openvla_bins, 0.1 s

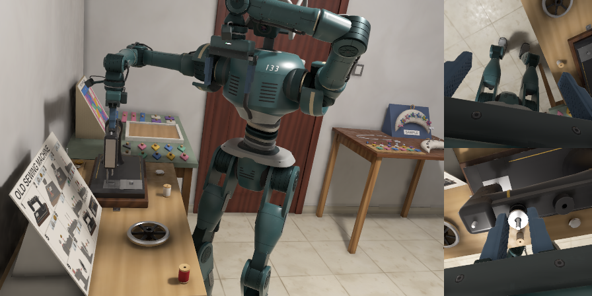R -385 -86 1309, -14 94 31, -22 -34 92, 25. L 14 -172 1004, -13 94 32, -88 -26 40, 110. Base. Camera 641, 13 -94 -32

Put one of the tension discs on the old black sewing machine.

128 130 129 128 128 128 32 128 128 128 128 128 128 255 128 128 128
